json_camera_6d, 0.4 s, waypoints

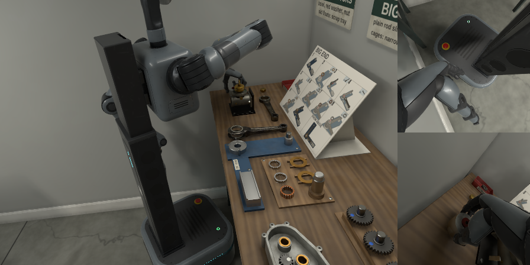R 185 -226 1420, 12 83 54, 98 -18 6, 51, tips 17 12 124, 26 79 124, 6 80 124, -13 40 65. L -267 257 1566, -56 83 6, -81 -53 -25, 96, tips 17 13 122, 29 -106 123, 6 -107 125, -18 -107 121. Base. Camera 1501, -12 -83 -54
{"right": {"position": [0.185, -0.226, 1.420], "rotation": [-0.148, -0.521, 0.841, 0.982, -0.181, 0.061], "gripper": 0.051, "thumb": [0.017, 0.012, 0.124], "index": [0.026, 0.079, 0.124], "middle": [0.006, 0.080, 0.124], "ring": [-0.013, 0.040, 0.065]}, "left": {"position": [-0.267, 0.257, 1.566], "rotation": [0.172, 0.192, -0.966, -0.812, -0.529, -0.249], "gripper": 0.096, "thumb": [0.017, 0.013, 0.122], "index": [0.029, -0.106, 0.123], "middle": [0.006, -0.107, 0.125], "ring": [-0.018, -0.107, 0.121]}, "base": [0.000, 0.000, 0.000]}

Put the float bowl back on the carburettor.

{"right": {"position": [0.180, -0.259, 1.391], "rotation": [-0.148, -0.521, 0.841, 0.982, -0.181, 0.061], "gripper": 0.035, "thumb": [0.019, 0.033, 0.121], "index": [0.025, 0.069, 0.123], "middle": [0.006, 0.069, 0.122], "ring": [-0.013, 0.040, 0.060]}, "left": {"position": [-0.267, 0.257, 1.566], "rotation": [0.172, 0.192, -0.966, -0.812, -0.529, -0.249], "gripper": 0.096, "thumb": [0.017, 0.013, 0.122], "index": [0.029, -0.106, 0.123], "middle": [0.006, -0.107, 0.125], "ring": [-0.018, -0.107, 0.121]}, "base": [0.000, 0.000, 0.000]}
